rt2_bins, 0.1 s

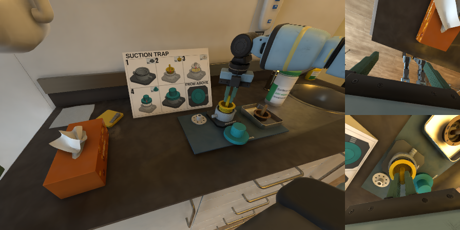R 547 -447 1015, 0 0 -100, -70 -72 0, 12. L 418 253 1102, 0 0 -100, 0 -100 0, 110. Base. Camera 199 -34 1307, 72 -31 -62, -40 -92 0

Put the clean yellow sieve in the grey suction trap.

0 128 128 122 128 128 128 242 128 128 128 128 128 128 0 128 128 128
